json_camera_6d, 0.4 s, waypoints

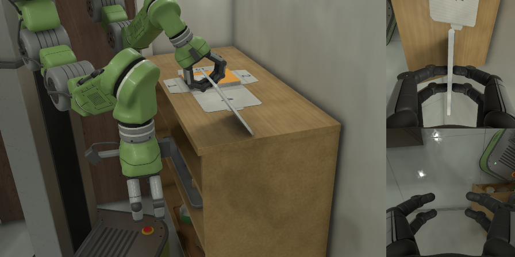R -87 146 782, 5 90 44, -21 -42 88, 55, tips 18 -35 135, 18 35 135, -18 36 136, -18 -36 136. L 56 -123 1175, 53 70 48, 81 -59 -4, 4, tips 18 9 128, 18 -10 126, -18 -11 127, -18 9 127. Base. Camera 545, -5 -90 -44
{"right": {"position": [-0.087, 0.146, 0.782], "rotation": [-0.976, 0.135, -0.173, -0.215, -0.421, 0.881], "gripper": 0.055, "thumb": [0.018, -0.035, 0.135], "index": [0.018, 0.035, 0.135], "middle": [-0.018, 0.036, 0.136], "ring": [-0.018, -0.036, 0.136]}, "left": {"position": [0.056, -0.123, 1.175], "rotation": [-0.253, -0.411, 0.875, 0.809, -0.587, -0.042], "gripper": 0.004, "thumb": [0.018, 0.009, 0.128], "index": [0.018, -0.010, 0.126], "middle": [-0.018, -0.011, 0.127], "ring": [-0.018, 0.009, 0.127]}, "base": [0.000, 0.000, 0.000]}

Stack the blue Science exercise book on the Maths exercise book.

{"right": {"position": [-0.086, 0.146, 0.782], "rotation": [-0.976, 0.135, -0.173, -0.215, -0.421, 0.881], "gripper": 0.055, "thumb": [0.018, -0.036, 0.136], "index": [0.018, 0.035, 0.135], "middle": [-0.018, 0.035, 0.136], "ring": [-0.018, -0.036, 0.136]}, "left": {"position": [0.059, -0.134, 1.171], "rotation": [-0.254, -0.413, 0.875, 0.809, -0.586, -0.042], "gripper": 0.000, "thumb": [0.018, 0.000, 0.123], "index": [0.018, 0.003, 0.120], "middle": [-0.018, 0.002, 0.120], "ring": [-0.018, -0.005, 0.118]}, "base": [0.000, 0.000, 0.000]}
